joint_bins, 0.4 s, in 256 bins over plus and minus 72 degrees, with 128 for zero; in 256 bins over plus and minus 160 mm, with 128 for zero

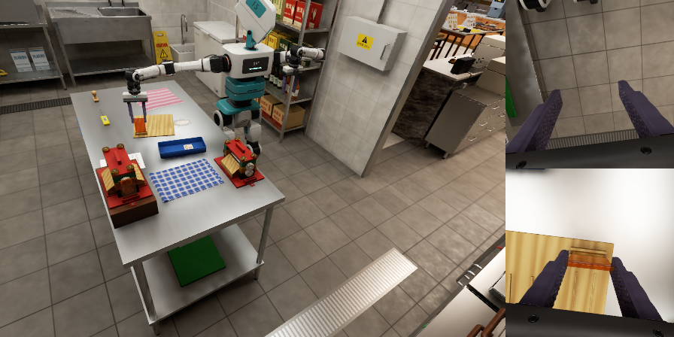R joints 108 123 -92 69 -98 91 -37, 105 -781 107, 17 -6 -98, -31 -95 0, 59. L joints 107 36 -80 112 111 -103 80, 372 125 266, 0 0 -100, -1 100 0, 80. Torso joints 396. Base. Camera 1658 -1068 1005, -62 47 -63, 54 84 10

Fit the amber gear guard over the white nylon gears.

122 125 139 135 130 137 136 111 128 128 128 128 128 128 128 160 128 128 128 128
